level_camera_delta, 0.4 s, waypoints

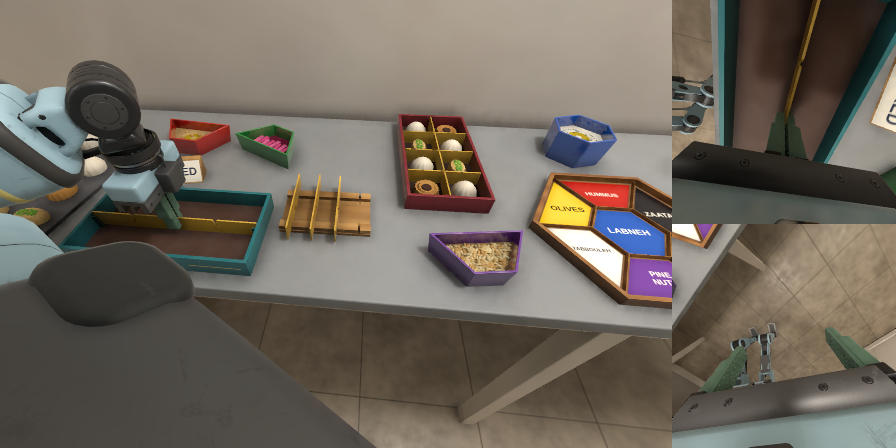R 436 131 -62, 0 100 1, 81 0 -58, 110. L -274 374 351, 0 100 0, 9 0 100, 2. Base. Camera 406, 0 74 67, 100 0 0

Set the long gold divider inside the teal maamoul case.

R500500500 L500503500500500500498
